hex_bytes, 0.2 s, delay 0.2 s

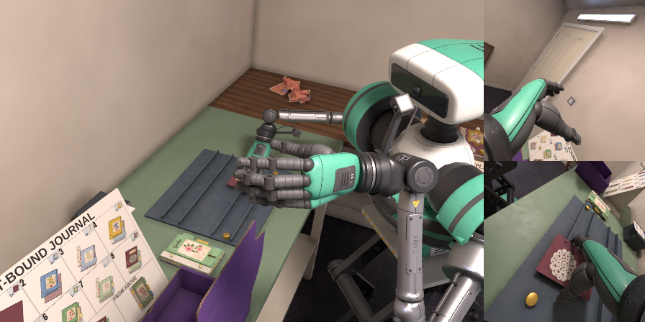R 123 952 1302, 5 99 13, -36 14 -92, 96, tips -1 -5 123, 21 129 107, 4 131 108, -12 131 105, -30 123 86. L 51 369 564, -89 11 44, 45 22 86, 96, tips 15 12 123, 21 -106 124, 4 -106 125, -13 -107 122, -28 -104 102. Base. Camera 979, 3 56 83, 100 -6 0

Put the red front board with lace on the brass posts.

8028018088008008000007F47F17F3800800800800800800800800800800800800800800800800800800000800800800800800800800800800800800800800800800800800800
